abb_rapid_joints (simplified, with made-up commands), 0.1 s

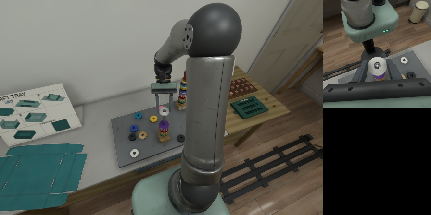R joints 17 24 12 111 4 89 11, 358 -12 315, -67 20 -72, 29 96 0, 45. Torso joints 583. Base. Head -19 52. Camera 3 125 817, 58 -20 -79, -33 -94 0
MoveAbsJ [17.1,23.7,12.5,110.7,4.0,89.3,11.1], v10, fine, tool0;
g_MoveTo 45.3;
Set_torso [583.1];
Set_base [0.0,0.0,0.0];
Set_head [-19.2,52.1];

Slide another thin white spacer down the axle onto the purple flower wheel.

MoveAbsJ [17.0,25.2,12.3,111.5,3.8,86.9,11.0], v100, fine, tool0;
g_MoveTo 35.1;
Set_base [0.0,-0.1,0.0];
Set_head [-19.4,52.0];
